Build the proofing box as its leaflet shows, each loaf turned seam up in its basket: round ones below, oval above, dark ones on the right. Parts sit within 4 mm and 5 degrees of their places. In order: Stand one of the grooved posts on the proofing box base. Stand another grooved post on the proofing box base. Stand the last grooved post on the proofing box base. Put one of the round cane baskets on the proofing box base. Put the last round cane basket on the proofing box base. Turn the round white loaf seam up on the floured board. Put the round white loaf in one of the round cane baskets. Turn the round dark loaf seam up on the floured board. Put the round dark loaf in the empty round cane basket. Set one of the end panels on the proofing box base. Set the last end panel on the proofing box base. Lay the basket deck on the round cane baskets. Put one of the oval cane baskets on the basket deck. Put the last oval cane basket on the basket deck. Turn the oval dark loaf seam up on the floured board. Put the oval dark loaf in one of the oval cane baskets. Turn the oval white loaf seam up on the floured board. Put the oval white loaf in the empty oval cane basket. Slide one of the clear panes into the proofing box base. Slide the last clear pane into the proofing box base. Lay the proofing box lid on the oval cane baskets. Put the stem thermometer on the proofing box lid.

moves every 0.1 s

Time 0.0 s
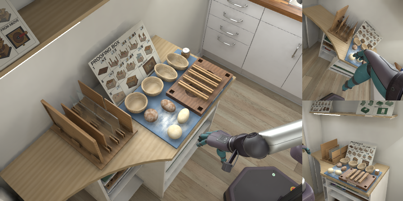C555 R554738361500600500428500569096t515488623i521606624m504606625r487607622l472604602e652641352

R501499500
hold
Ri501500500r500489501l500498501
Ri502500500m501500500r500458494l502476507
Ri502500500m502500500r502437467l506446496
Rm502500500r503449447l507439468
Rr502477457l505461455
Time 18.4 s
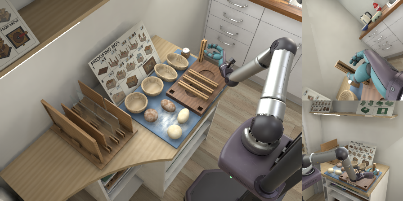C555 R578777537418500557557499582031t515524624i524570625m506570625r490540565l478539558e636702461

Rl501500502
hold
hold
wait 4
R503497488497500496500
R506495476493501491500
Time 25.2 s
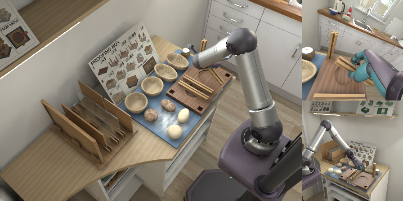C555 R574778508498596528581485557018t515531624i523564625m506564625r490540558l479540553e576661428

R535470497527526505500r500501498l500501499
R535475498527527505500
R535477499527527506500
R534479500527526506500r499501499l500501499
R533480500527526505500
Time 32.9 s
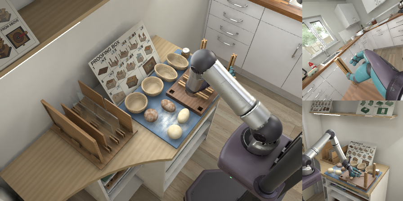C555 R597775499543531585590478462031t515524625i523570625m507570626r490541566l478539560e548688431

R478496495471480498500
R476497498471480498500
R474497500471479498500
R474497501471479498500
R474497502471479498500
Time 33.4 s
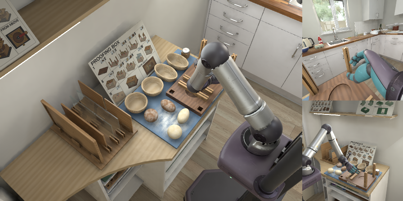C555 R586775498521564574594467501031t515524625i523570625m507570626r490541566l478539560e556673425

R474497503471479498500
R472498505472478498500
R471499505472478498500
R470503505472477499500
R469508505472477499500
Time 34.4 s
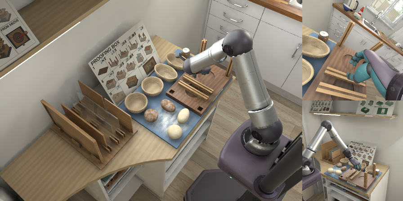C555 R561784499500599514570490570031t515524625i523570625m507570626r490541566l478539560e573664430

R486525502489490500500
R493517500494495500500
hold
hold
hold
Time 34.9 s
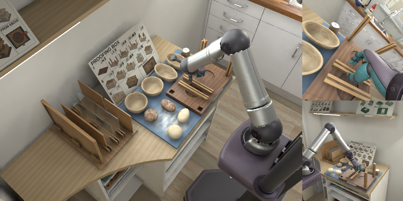C555 R556793499500600500562500579031t515524625i523570625m507570626r490541566l478539560e574669436

hold
R501508500
R500516499e489510504
R500522499
R500521499
R501514500
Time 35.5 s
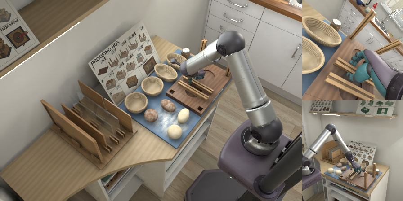C555 R556798499500600500562500579031t515524625i523570625m507570626r490541566l478539560e570672438

R501508499
hold
hold
R501500499500499500500
hold
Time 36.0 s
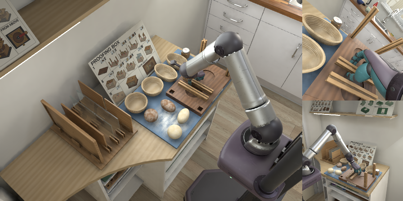C555 R555801499500600500562500579031t515524625i523570625m507570626r490541566l478539560e569674438

R501499500
Rt500506500i500496501m500494500
hold
Rt500506500i500495500m500494500
Rt500505500i500493500m500494500
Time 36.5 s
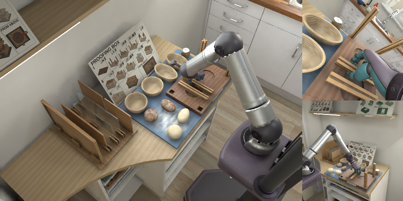C555 R555801499500600500561500579021t515529625i523565626m507565626r490541566l478539560e569674438

Rt500500499i500493499m500499499
Rt500503499i500499500m500498499
Rt500510497i500498499m499496498r500500499l501500499
Rt501517495i499496498m499493497r500500497l501500497
Rt502519495i499493498m499491497
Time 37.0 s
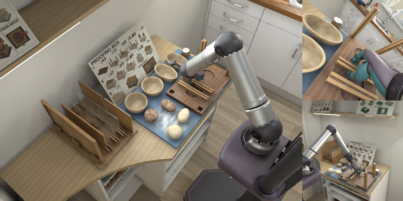C555 R555801499500600500561500579019t515530624i524564626m506564625r490540565l479539559e569674438

Rt502517495i499492497r500500497l501501497
R501494499r500500497l501501497
R500483499501500501500
R496469500504501505500i499493498m500491496r500500497l500500498
R488455501509502511500l500500498
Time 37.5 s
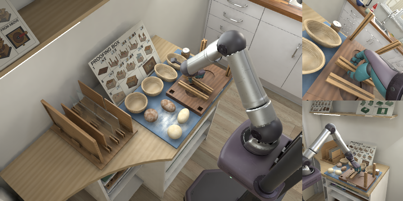C555 R555795499497600502562500579018t515530624i524563625m506563626r490540560l479540554e571671436

R479447500513504518500r500501497l500500498
R470443498517505524500
R464445494520505527500r500501498l500501498
R459449488521506529500
R457456482521506529500
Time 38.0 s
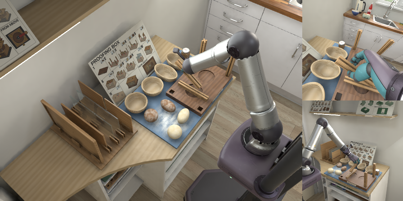C555 R542774499468592525566502575018t516530624i524563625m506563625r490541557l478541551e575658421

R459461479521506530500t501516495r500501499l500501499
R466468479521505530500
R473474481521505531500
R482484484521503532500
R489496487521501533500
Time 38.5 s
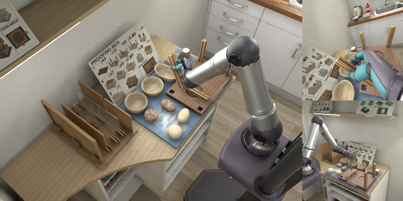C555 R527760491437556553569510572018t516530624i524563625m506563625r490542556l478542551e572654411

R496510491520499532500
R501522495518498530500
R504529497514498524500
R504530498508498516500
R503523498504499509500
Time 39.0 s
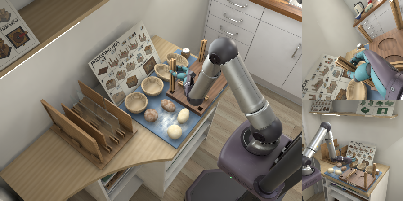C555 R526767490423522560563517576018t515530624i524563625m506563625r490542556l478542551e561668425

R502513499
hold
hold
R502500500
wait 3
R500501500500501499500
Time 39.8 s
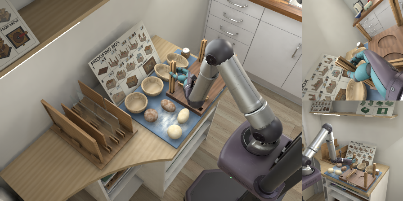C555 R526771490422518560562518576018t515530624i524563625m506563625r490542556l478542551e559673428

R500502500500501497500
R499502499501502497500
R500502499501502497500
R500503499
R501504500500501499500
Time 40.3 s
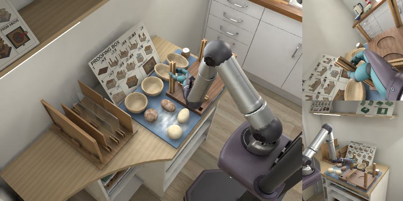C555 R526771490424520561564516575018t515530624i524563625m506563625r490542556l478542551e557674427

hold
R501502500
R501501502
R501500503
R501500505
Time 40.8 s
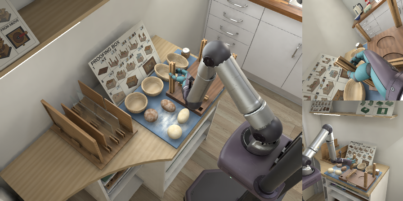C555 R526773490424521562565515575018t515530624i524563625m506563625r490542556l478542551e557675428

R501499506
R501500504501500500500
R501500500503500500500
R502501493507500501500
R502502488511500501500t499516496i499492498m500491496r499501499
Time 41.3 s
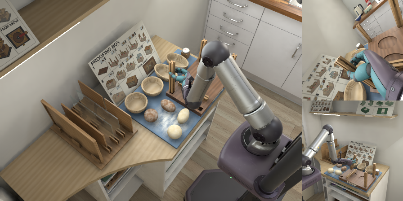C555 R526773491424519562565513575018t516530624i524564625m506563625r490542556l478542551e556676429

R503504485513500501500
R503505484514500502500
R503508483514500502500
R503510482513500502500
R502511485509500501500
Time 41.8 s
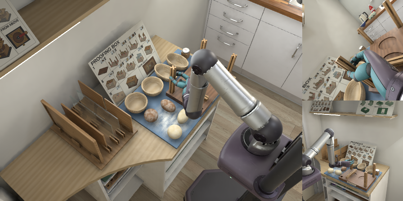C555 R527775485424505564565501576018t516530625i524563625m507562625r490543556l478542550e547688429

R502511490
R502509495
R502507498
R502505499
hold
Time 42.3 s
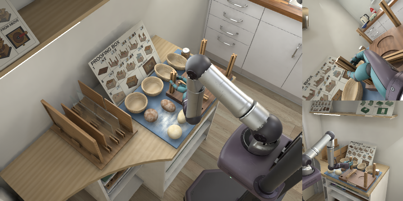C555 R527779482424502565565498576018t515530625i524563625m507563625r490543556l478542550e543694430

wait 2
Rt500512496i499495498m499494497
Rt500504499i500498499m500498499
Rt500499500i500501500m500501500
Rt500497500i500503500m500503500
Rt500495500i500505500m500505500
Rt500494500i500507500m500507500r500498504l500499504
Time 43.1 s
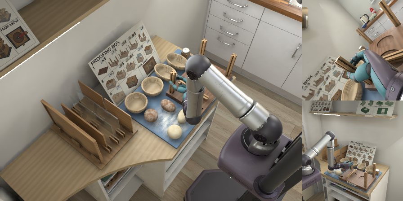C555 R527779482424502565565498576027t515525625i524567625m507567625r490543556l478542551e543695430

Rt500496500i500504500m500504500r500499504l500499503
Rt500499499r500498507l501498506
R502499499l500500503
R507496495t500501500r500500504l500501503
R512494490r500500502l500500502
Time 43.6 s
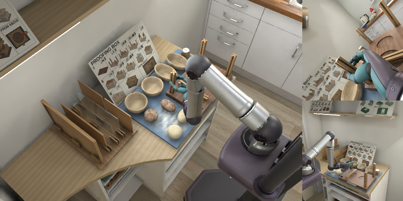C555 R527779482424502565565498576032t515523624i524570625m507570625r490541563l478540556e543694430

R515492487r500500502
R515492488
R511494491r500500502l501500501
Rl501500501
hold
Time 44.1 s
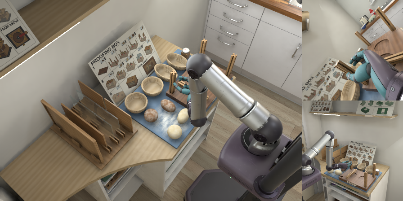C555 R532776478424502565565498576031t515524625i524570625m507570625r490541566l479540559e544692429

Rl500499501
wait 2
R505501497497501496500
R509501494493503491500
R514502491488505484500
R517502490484507479500
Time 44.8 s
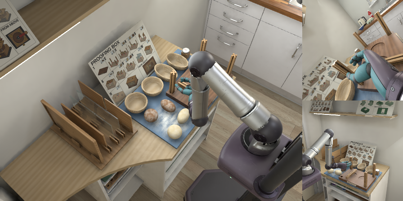C555 R535777476427516567567496574031t515524625i524570625m507570625r490540566l478539560e545688428

R518502493481507475500
R517500499478506473500
R515498511476504472500
R512495520475502472500
R509494525474500473500
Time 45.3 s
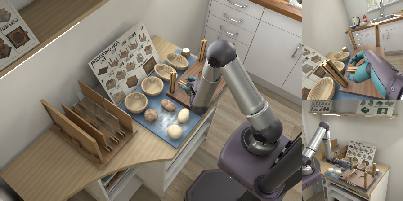C555 R542779479448561560570491571031t515524625i524570625m507570625r490540566l478539560e559668422

R506493525473499473500
R505493520473498474500
R503495515474497475500
R503502512473496476500
R505511511473496476500
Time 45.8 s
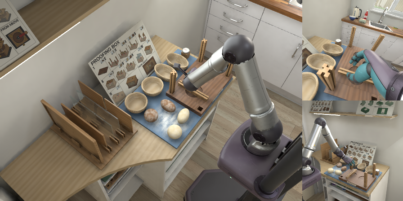C555 R545779486476592531566492575031t515524625i524570625m507570625r490540566l478539560e570658416

R507522510473496477500
R509530509474497479500
R508532506479498485500
R506529503486499490500
R504520501493499495500
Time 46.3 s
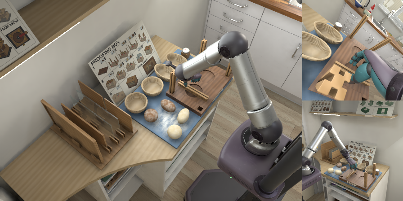C555 R548790488498600503562499578031t515524625i524570625m507570625r490540566l478539560e570665429

hold
hold
hold
hold
R501509499
R501518499
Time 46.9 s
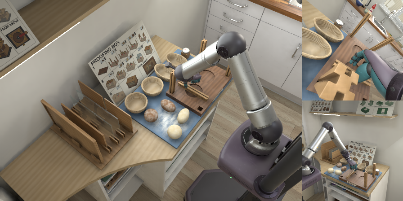C555 R548793488500600500562500579031t515524625i524570625m507570625r490540566l478539560e569668431

R501524499499500500500
R501522500
R501515499
hold
R501503499
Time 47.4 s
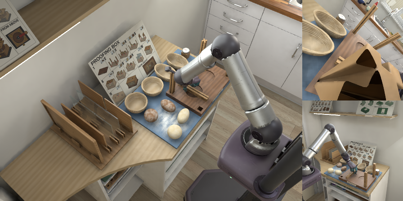C555 R548801488500600500562500579031t515524625i524570625m507570625r490540566l478539560e565672434

hold
hold
R501499500
Rt500506500i500495500m500495500
hold
Rt500506500m500495500
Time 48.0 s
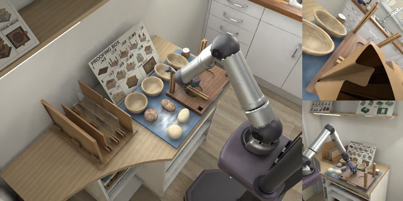C555 R548801488500600500562500579024t515528625i524567625m507567625r490540566l478539560e565673434

Rt500505500i500495500m500495500
Rt499500500i500495500m500499500
Rt500504499i500499500m499498499
Rt500511497i499498499m499496498r500500498l501500498
Rt501517495i499495498m499494497r500500497
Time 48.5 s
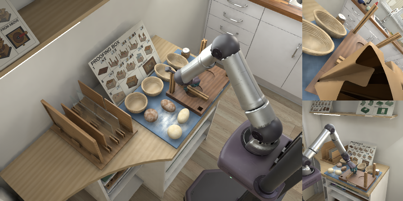C555 R548801488500600500562500579020t515530625i524565626m506565625r490540565l479539559e565673434

R501494499501500500500t502518494i499493497m500493497l501501497
R501483499501501500500i499492498m500492497r500500497
R501472497506505501500t501516495r500500497l501500497
R502466493512513503500m500491497r500500497l500500498
R502466488518519504500r500500497l500500498
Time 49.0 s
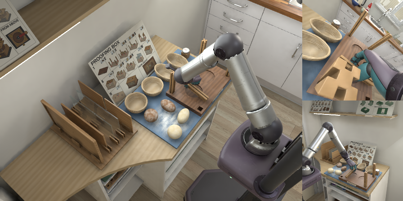C555 R548794487499600505566497575019t515531624i524565626m506565625r490540561l479540555e567668430

R503470484523524504500r500501497l500500498
R504474481525526504500
R506477478526526504500m499492497r500501497l500501498
R507479476526526504500
R509480473526526504500
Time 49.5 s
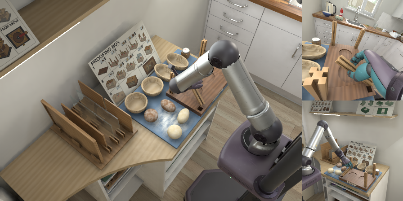C555 R550782480501591542590481540018t515531624i524565626m506564625r490541557l478541552e560665418

R509480472527526504500r500501499l500501499
R510479472527526504500e478506476
R510478472527526504500
R511476472527526505500
R512474473528525505500
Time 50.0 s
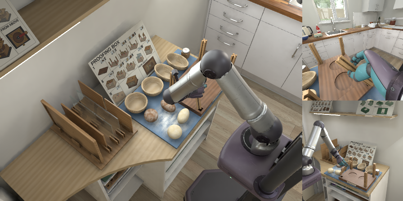C555 R555772470516569570598480497018t515531624i524565626m506564625r490542557l478541551e552667409

R512473474528525505500
R513475475528525505500
R515480476527525505500
R518486477528525504500
R520494479528525504500
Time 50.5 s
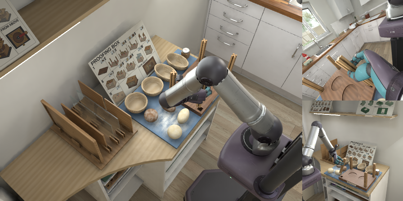C555 R562763460540540582591497458018t515531624i524565626m506564625r490542557l478541551e548668403

R521504481527524504500
R521514484525522504500
R519521488520517504500
R513524492513511502500
R508521496t502515496i498491497r500501499
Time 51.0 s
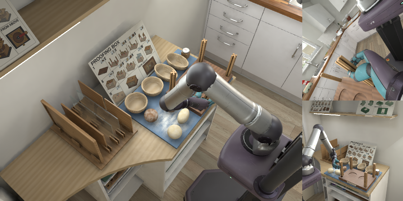C555 R569768455559519579577517438018t515531624i524565625m506564625r490542557l478541551e541677403

hold
R502506500
R501501500500500501500
R501500500
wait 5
R502500500
hold
hold
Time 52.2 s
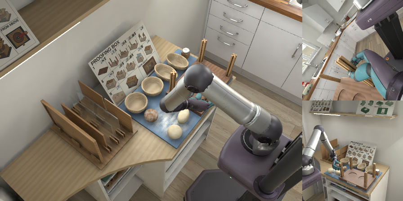C555 R569771455559518578576518438018t515530625i523564625m506564625r490543556l478541551e539680404

R502499500498500501500
R501499500497499503500
R500499500495499504500
R500500500495499504500
R500500500494499504500
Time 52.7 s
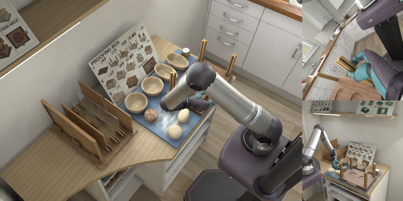C555 R569771454558525578576517438018t515530625i523564625m506564625r490543556l478541551e541677405

R500500500495499503500
R500501500
R501503499
hold
R502502500
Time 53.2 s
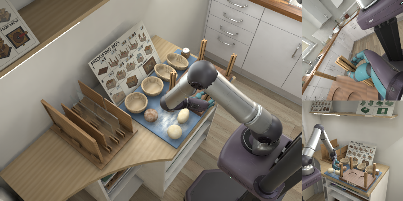C555 R569772454557528577577517438018t515530625i523564625m506564625r490543556l478541551e542676405

R503501500
R505501501
R507500501
R508500501
R505500500500500499500
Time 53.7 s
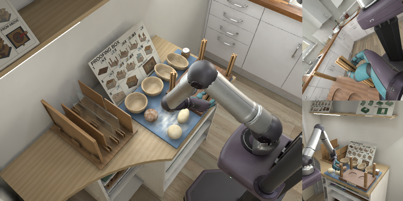C555 R570773455557528577576517438018t515530625i523564625m506563625r490543556l478541551e542676406

R501500500500500497500
R495501499500500494500
R490503499501500490500
R487504498501500488500
R485506498502500487500
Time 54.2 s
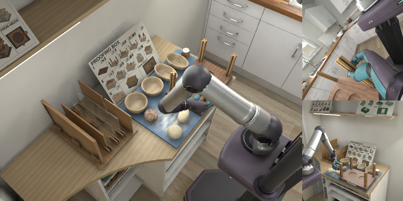C555 R567773454560521578578509438018t516530625i523564625m506563625r490543556l478541551e538682406

R484508498502500487500
R484510498502500487500
R488511499501500490500
R493511500e489521497
R497509500
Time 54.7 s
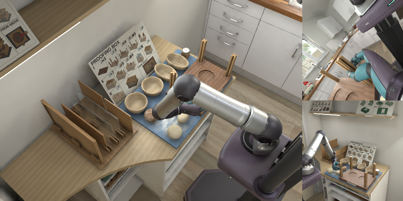C555 R561777453562511578578499438018t515530625i523564625m506563625r490543556l478541551e531694405

R499507500
R500505500
hold
Rt501516495i500493498m500494498
hold
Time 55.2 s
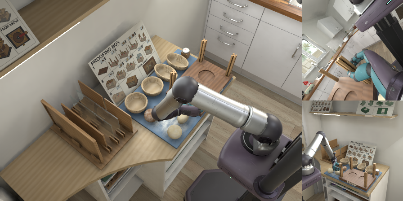C555 R561779453562511578578498438018t515530625i523564625m506564625r490543556l478541551e530697405

hold
Rt500508498i499496499m500497499
Rt500499500i499500500m500499500
Rt500498500i499502500m500502500
Rt500496500i500504500m500504500
Rt500494500i500506500m500506500r500499502l500499501
